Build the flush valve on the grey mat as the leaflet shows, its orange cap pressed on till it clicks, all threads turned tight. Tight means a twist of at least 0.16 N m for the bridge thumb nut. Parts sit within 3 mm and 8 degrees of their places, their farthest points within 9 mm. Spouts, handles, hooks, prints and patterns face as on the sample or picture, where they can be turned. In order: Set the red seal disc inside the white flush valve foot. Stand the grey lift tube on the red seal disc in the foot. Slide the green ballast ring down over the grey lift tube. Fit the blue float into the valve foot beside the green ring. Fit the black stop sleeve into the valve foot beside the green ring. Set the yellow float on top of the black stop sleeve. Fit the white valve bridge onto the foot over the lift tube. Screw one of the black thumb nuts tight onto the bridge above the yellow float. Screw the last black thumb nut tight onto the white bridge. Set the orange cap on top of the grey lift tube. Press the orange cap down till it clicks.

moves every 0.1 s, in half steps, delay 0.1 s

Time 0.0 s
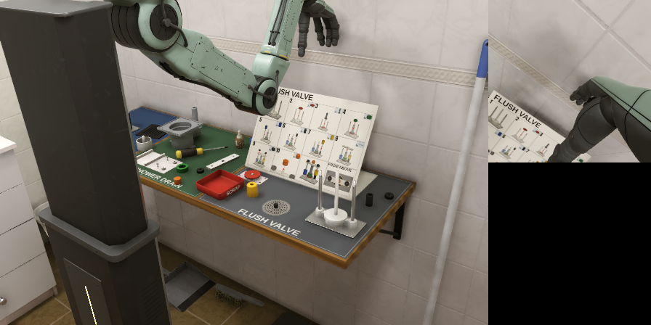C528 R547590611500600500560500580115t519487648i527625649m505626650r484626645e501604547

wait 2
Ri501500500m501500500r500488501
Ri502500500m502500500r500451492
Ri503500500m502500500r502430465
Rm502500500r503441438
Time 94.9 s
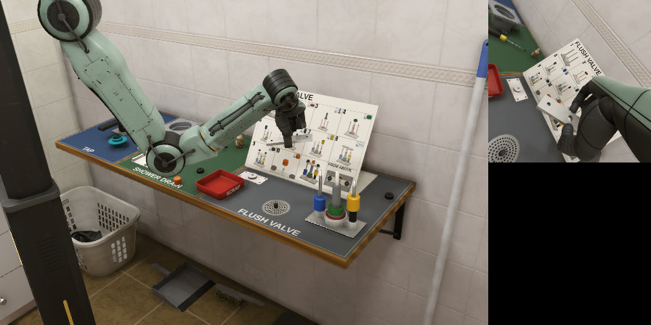C528 R528648562514599507519491598013t523533628i524578630m508554578r486550569e443633524

R572488420497530508500
R570492420497532510500
R568500422497532510500
R563522431497530508500
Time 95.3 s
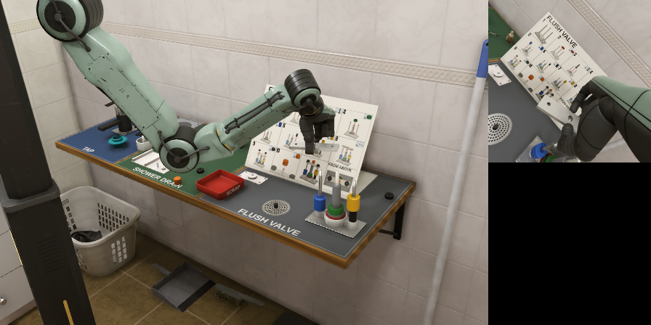C528 R543645544507600503542495590013t523533628i524578630m508554578r486550569e454627518

R552538444497528508500
R534538462497520506500
R518528480498512502500
R506516495
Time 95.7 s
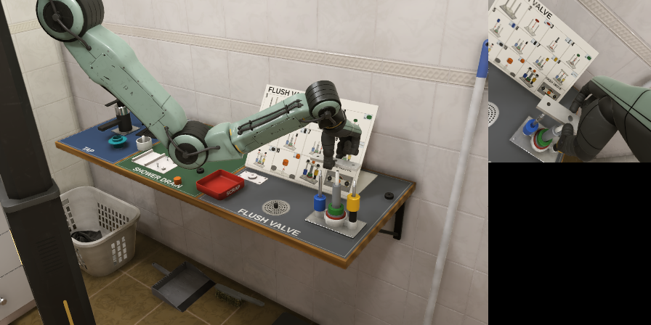C528 R554652530499600500560500580013t523533628i524578630m508554578r486550569e460623514

R500504500
hold
hold
hold
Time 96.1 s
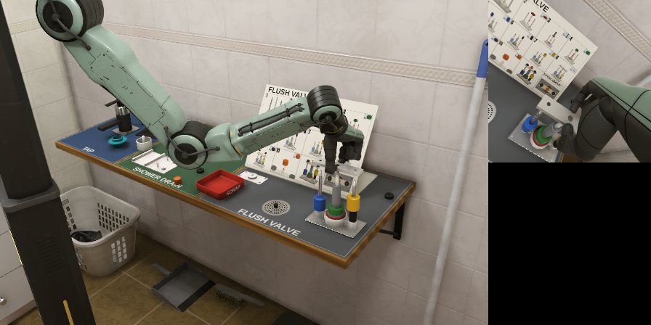C528 R555654530500600500562500579013t523533628i524578630m508554578r486550569e460623514

hold
R500504502498504500500
R500510504498506500500
R500516504500504500500
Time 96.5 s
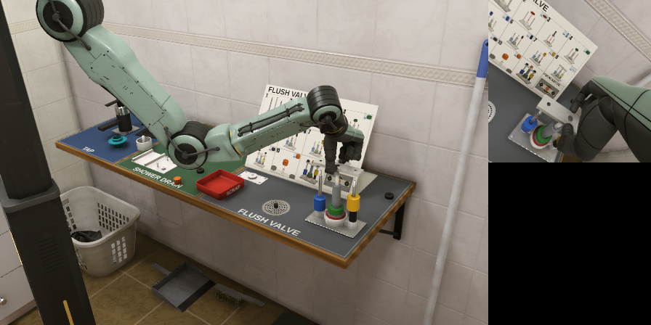C528 R555654530500600500563501578013t523533628i524578630m508554578r486550569e460623514

R500518502500502500500
R500518500
R500518500
R500516500
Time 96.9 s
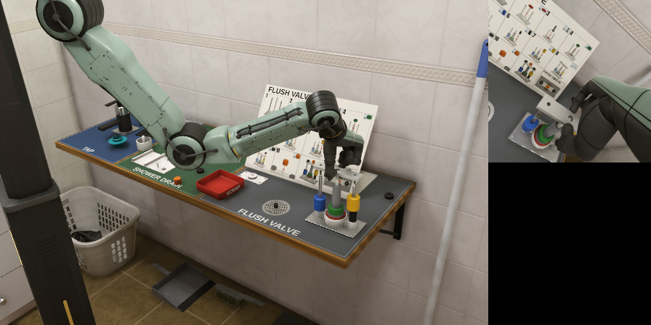C528 R555658530500600499564501577013t523533628i524578630m508554578r486550569e458624515

R500512502t501502499i500496499
R500512502
R500514500
R500516500
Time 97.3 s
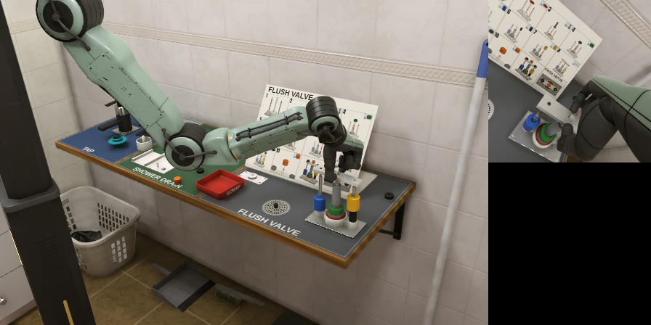C528 R555661530500600499564501577013t523533629i523577631m508554578r486550569e458625515

R500516502
hold
hold
hold
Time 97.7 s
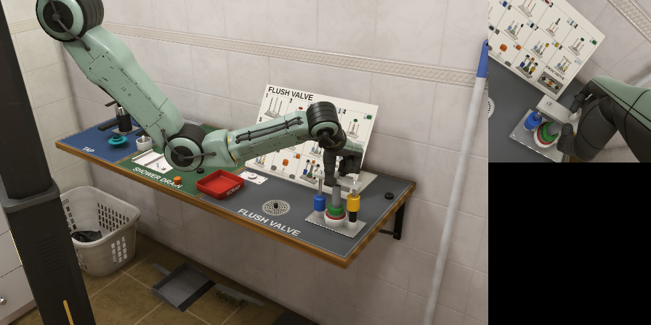C528 R555664530500600499564501577013t523533629i523577631m508554578r486550569e457625515

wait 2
Rt500501500i500498501
Rt501495509i498508512m500499501
Rt500479518i496527519m500499505r500499503
Rt497465518i497539515m500500507r500499506
R500502500t499463510i499534505m500500507r500499507
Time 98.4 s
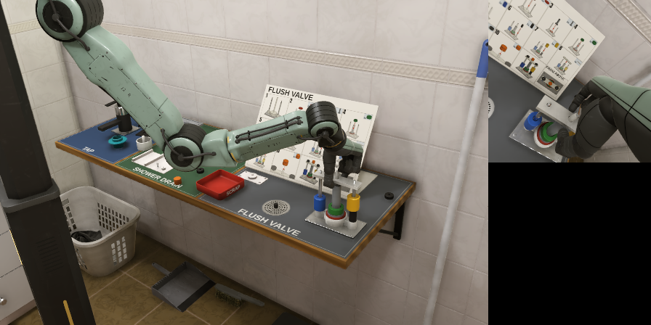C528 R555664530500600499564501577035t524520643i520597648m508553581r486550571e457625515

Rt497475501m500500507r500499507
Rt498488498r500499505
Ri500503499
hold
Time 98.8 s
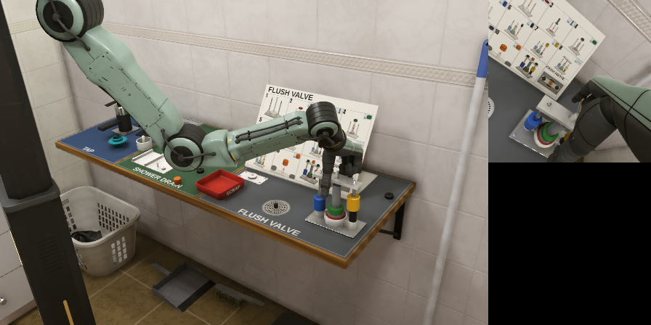C528 R555664530500600499564501577080t520488648i520623649m508553589r486548579e457625515

Rt500499500
hold
hold
hold
hold
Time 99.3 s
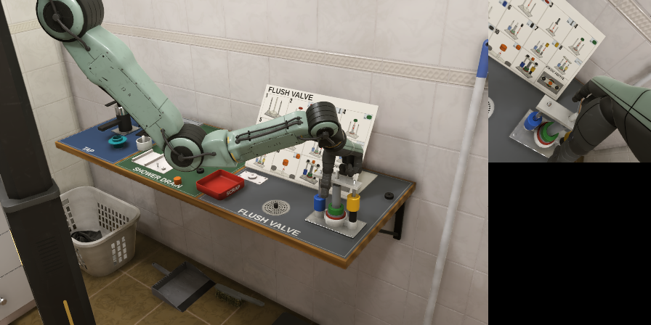C528 R555664530500600499564501577083t519487647i520625648m508553590r486548580e457625515

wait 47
R500486500t500506501i500494501
R500468500t500509501i500490501
R500442500t500511501i500488501
R504422502500502500500t500511500i500489500
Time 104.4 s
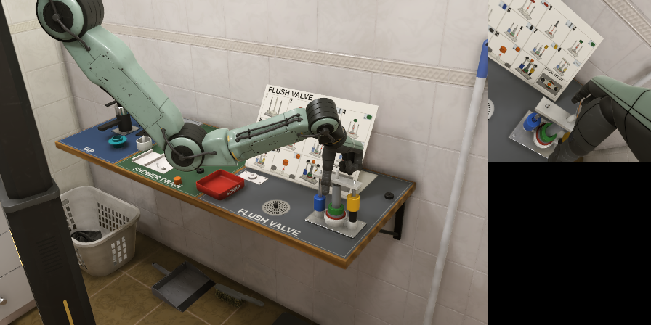C528 R555661530500600499564501577074t520492648i520618649m508553590r486548580e458625515

R522416514500508500500t500511500i500490500
R541428528500516502500t500511500i500490500
R563462544500526502500t500511500i500490500
R580494556500532500500t500511500i500489500
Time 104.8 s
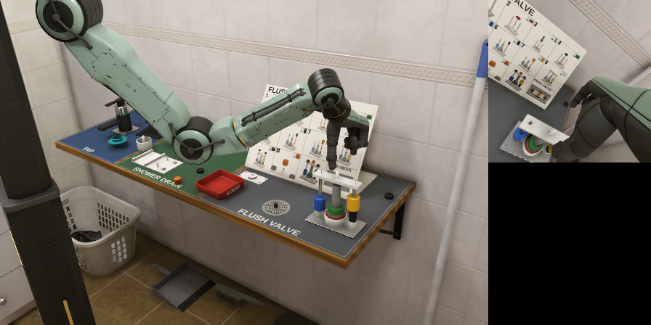C528 R560644533500600499569501572053t520506649i520604650m508553590r486548580e464620516

R587508559500536498500t500511500i500494500
R587510559500536498500t500503500i500495500
R587510559500536496500t500503500i500496500
R585508559500536496500t500503500
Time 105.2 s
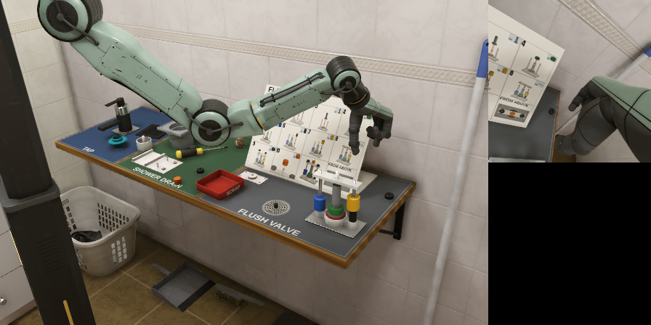C528 R579644546498600500585502552036t520518649i520595650m508553590r486548580e474611524

R576508552500532496500t499500500i500499500
R567506545500528496500t500504500i500496500m500500498r500500498
R552506535500522496500t500501500i500499500m500499500r501500500
R535504526500516496500t500502500i500498500m500499500r501500500
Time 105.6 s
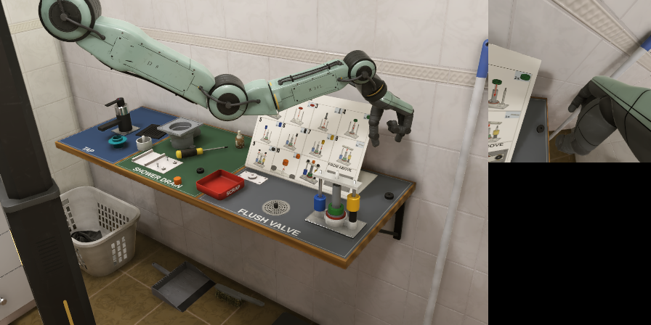C528 R596646557498600500596502530033t519519649i520591650m508553589r486548579e484598533

R519502512i500501500m500500501r500500501
hold
R500502500500502498500
R500502500
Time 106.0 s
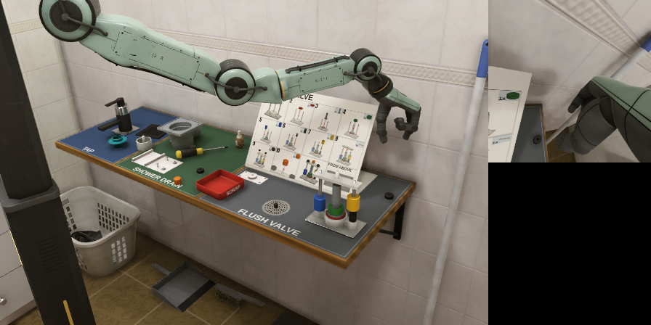C528 R601646561499600500597501523031t519521649i520591650m508552589r487548579e488591536

R500502500500500500500
R500504500
R500512500e500514500
R500526500e500530500
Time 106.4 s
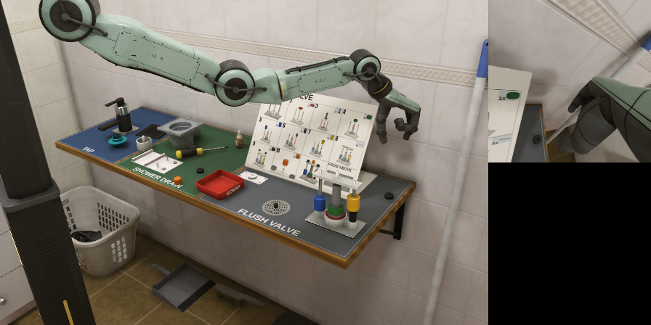C528 R601646561500600500598500522031t519521649i520591650m508552589r487548580e488592536

R500538500e500540500
R500546500e500542500
R500552500e500542500
R500546500e500542500
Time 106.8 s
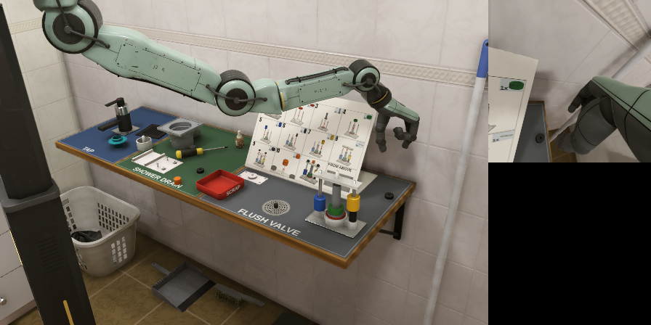C528 R601655561500600500598500522031t519521649i520591650m508552589r487548580e488600536

R500542500e500542500
R500542500e500542500
R500540500e500544500
R500542500e500544500
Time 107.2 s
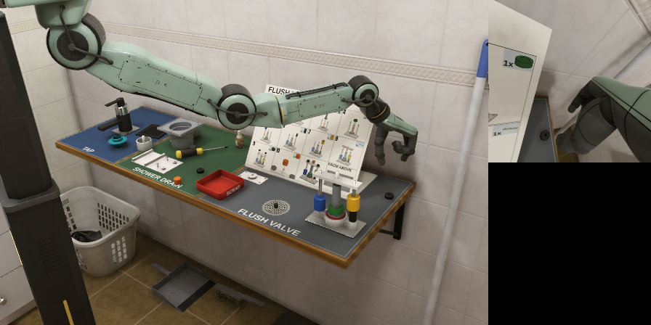C528 R601665561500600500598500522031t519521649i520591650m508552589r487548580e488609536

R500544500e500544500
R500544500e500544500
R500542500e498544500
R498540500e498544500
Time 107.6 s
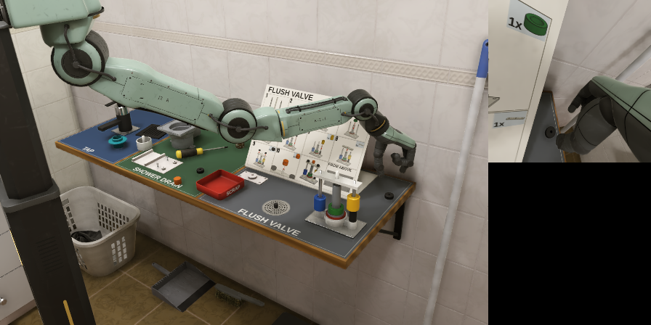C528 R601675561500600500598500522031t519521649i520591650m508552589r487548580e488619536

R498538500e498542500
R500528500e500540500
R500516500e500526500
hold
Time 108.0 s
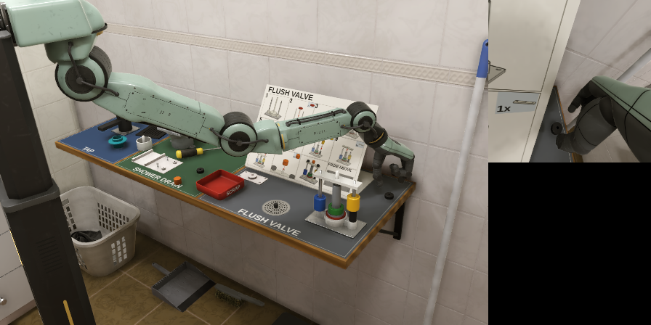C528 R601683561500600500598500522031t519521649i520591650m508552589r487548580e488628536

hold
hold
hold
R500512500t500502500
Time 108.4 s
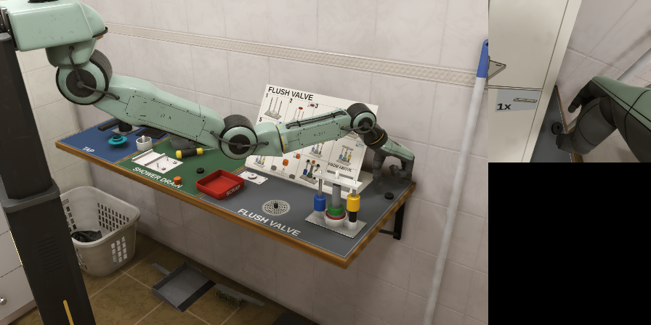C528 R601683561500600500598500522031t519521649i520591650m508552589r487548580e488629536

R500524500t500505500i499496500
R500530498
R500530498t500505500i500496500
R502528500t500504500i500496500
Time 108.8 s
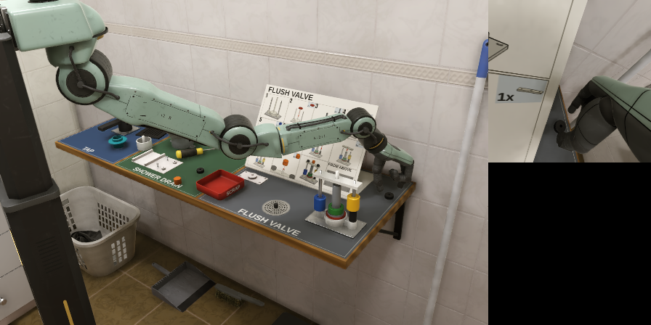C528 R601688561500600500598500522026t519525649i519588650m508552589r487548580e488629536

R500526500t500504500i500496500
R500520500t500504500i500496500
R500512500t500504500i500496500
R500504500t500504500i500496500
